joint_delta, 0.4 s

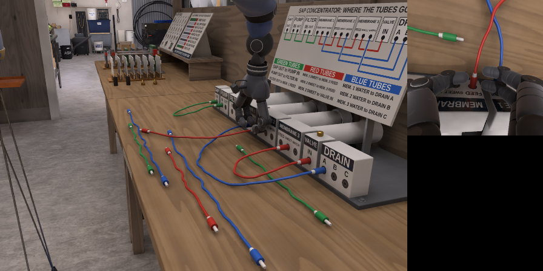R joints 93 55 -117 90 -59 6 43, 787 -465 48, 4 13 -99, 15 98 13, 23, tips 0 -24 159, 15 22 160, -15 22 160. Torso joints 831. Base. Camera 63 -1278 391, 53 79 -32, 83 -56 0

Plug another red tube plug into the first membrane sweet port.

R566495467595431462416499t500501500i500500501m500499500 T501 B500500500
